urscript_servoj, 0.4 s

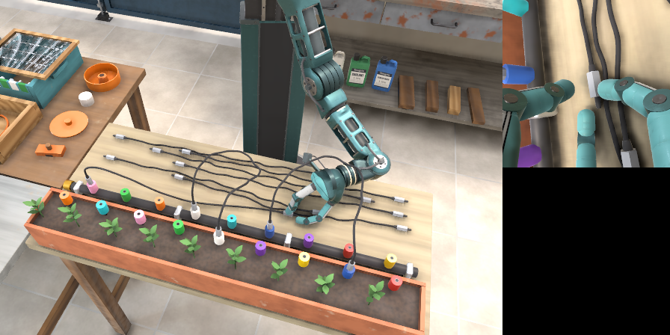R joints -37 25 41 -83 -104 -65, 484 38 24, 29 -71 -65, -24 60 -76, 27, tips 0 -22 153, 19 11 152, -19 11 153. Torso joints 715. Base. Camera 1106 -78 982, -63 0 -78, 0 100 0
servoj([-0.6489, 0.4405, 0.7195, -1.4549, -1.8128, -1.1416])
rq_move(208)
set_thumb([0.000, -0.022, 0.153])
set_index([0.019, 0.011, 0.152])
set_middle([-0.019, 0.011, 0.153])
set_torso([0.715])
set_base([0.000, 0.000, 0.0000])

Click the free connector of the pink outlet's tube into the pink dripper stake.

servoj([-0.7006, 0.3835, 0.8465, -1.4681, -1.8388, -1.2134])
rq_move(206)
set_thumb([0.000, -0.022, 0.152])
set_middle([-0.019, 0.011, 0.152])
set_base([0.000, 0.000, 0.0004])
